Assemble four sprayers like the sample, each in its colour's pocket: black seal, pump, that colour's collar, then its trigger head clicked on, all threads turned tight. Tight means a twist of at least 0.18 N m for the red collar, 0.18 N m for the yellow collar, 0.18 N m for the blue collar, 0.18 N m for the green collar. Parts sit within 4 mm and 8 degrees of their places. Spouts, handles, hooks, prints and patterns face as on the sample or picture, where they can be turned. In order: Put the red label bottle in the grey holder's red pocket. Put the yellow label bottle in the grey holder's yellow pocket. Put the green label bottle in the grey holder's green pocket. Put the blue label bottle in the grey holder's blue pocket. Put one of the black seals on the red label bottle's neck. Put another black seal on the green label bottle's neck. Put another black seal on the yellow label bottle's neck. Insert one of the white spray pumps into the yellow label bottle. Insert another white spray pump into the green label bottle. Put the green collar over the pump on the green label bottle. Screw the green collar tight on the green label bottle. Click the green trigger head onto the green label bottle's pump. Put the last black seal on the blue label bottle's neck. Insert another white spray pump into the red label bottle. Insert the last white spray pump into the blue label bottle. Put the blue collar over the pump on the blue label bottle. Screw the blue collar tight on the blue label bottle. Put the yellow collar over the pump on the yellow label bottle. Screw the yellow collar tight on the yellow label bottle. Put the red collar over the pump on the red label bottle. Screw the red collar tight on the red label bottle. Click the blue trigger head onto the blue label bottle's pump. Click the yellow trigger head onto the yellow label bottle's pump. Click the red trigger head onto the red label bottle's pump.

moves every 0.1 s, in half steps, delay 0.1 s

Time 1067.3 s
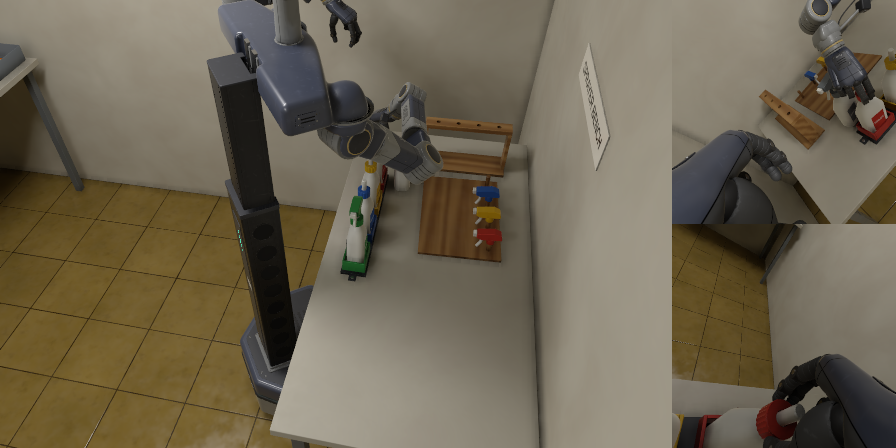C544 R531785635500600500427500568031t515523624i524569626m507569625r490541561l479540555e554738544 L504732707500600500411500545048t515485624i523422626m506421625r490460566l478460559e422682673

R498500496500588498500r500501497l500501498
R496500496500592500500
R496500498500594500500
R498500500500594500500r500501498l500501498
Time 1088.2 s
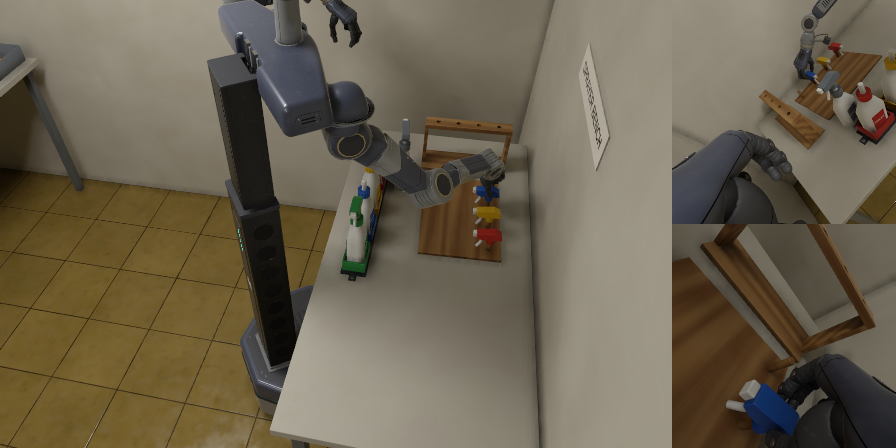C544 R624814601526597496516500599021t515529624i523565625m506565625r491540560l479540554e558742523 L504732706500600500411500545048t515485624i523422626m506421625r490460566l478460559e422683673

R498496500
Rl500501498
Rt501518494r499501499
hold
hold
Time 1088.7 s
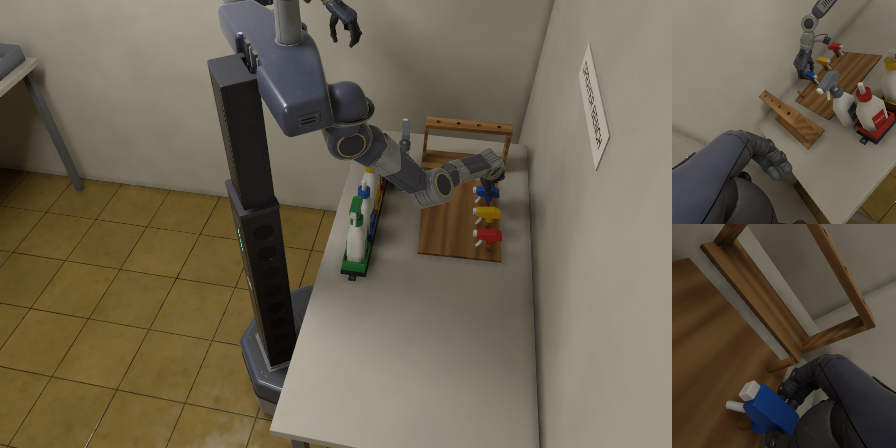C544 R624814601526597496516500599021t515529624i523565625m506565625r490541557l479541551e558742523 L504732706500600500411500545048t515485624i523422626m506421625r490460566l478460559e422683673

R498488498t502527490i499487496m500487495r500502499l500501500
R498478498t503531488i498485495m500485494
R498468498t503532487i498484495m500483493
R498462496500498500500m499483493
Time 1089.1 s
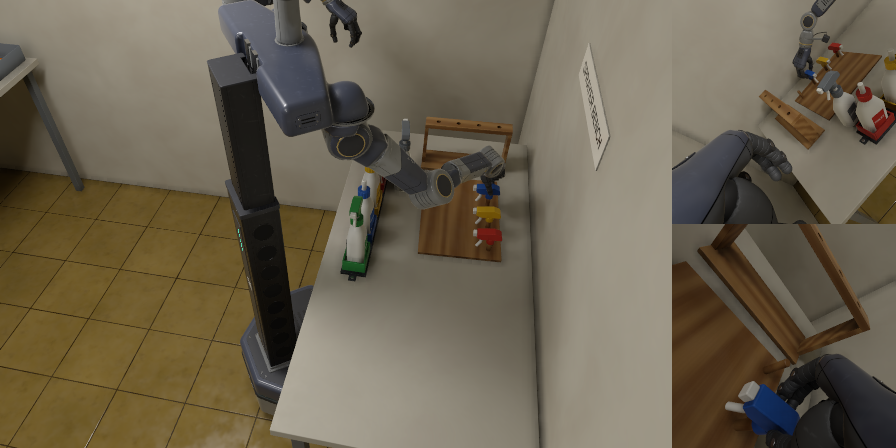C544 R624811601526597496516500599020t515530624i523565625m507565625r490543556l478542551e559742522 L504732706500600500411500545048t515485624i523422626m506421625r490460566l478460559e422683673

R494454494500490502500e513488481
R491446491500484502500e514486477
R481440485500480500500e508492470
R467440478500476502500
